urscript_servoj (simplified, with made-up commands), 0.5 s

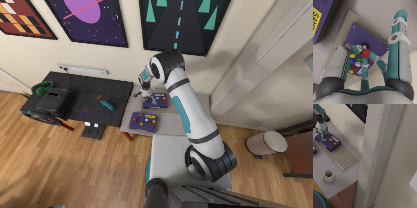R joints -31 59 88 0 33 48, 550 302 87, 0 0 -100, 96 -29 0, 20, tips 0 -18 145, 96 -32 142, 11 14 145, -11 15 146, -89 -29 145. Torso joints 696. Camera 7 193 970, 48 3 -87, 6 -100 0
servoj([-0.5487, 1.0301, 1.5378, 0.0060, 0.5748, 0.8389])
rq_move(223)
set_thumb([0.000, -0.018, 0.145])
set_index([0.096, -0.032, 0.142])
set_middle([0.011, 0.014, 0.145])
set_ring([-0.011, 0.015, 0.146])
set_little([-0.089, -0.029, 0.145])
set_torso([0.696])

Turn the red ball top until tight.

servoj([-0.5476, 1.0330, 1.5392, 0.0025, 0.5679, 1.9015])
rq_move(247)
set_thumb([0.000, 0.006, 0.130])
set_index([0.099, -0.033, 0.140])
set_middle([-0.003, -0.002, 0.133])
set_ring([0.000, -0.004, 0.133])
